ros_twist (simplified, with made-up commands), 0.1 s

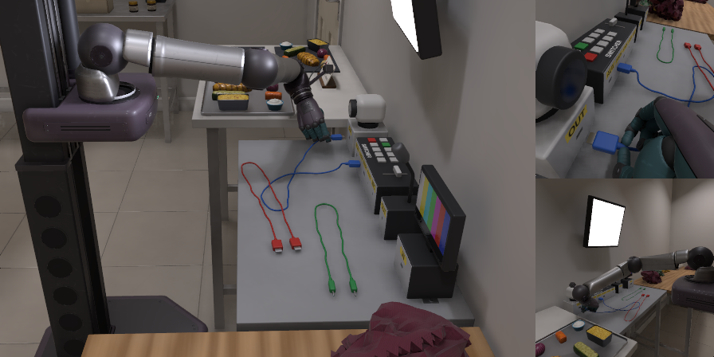R 623 227 830, 48 -2 -88, -4 -100 0, 0, tips 17 36 107, 19 53 108, 7 44 67, -10 42 60, -21 41 54. Base. Camera 371 -1280 1518, 4 88 -47, 100 -4 1

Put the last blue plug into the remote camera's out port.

twist: {linear: {x: 0.027, y: 0.007, z: -0.001}, angular: {x: 0.29, y: 0.11, z: -0.27}}
gripper: {position: 0.001}
thumb: {thumb_x: 0.000, thumb_y: 0.000, thumb_z: 0.000}
index: {index_x: 0.000, index_y: 0.000, index_z: 0.000}
middle: {middle_x: 0.000, middle_y: 0.000, middle_z: 0.000}
ring: {ring_x: 0.000, ring_y: 0.000, ring_z: 0.000}
little: {little_x: 0.000, little_y: 0.000, little_z: 0.000}
cmd_vel: {linear: {x: 0.000, y: 0.000}, angular: {z: 0.00}}
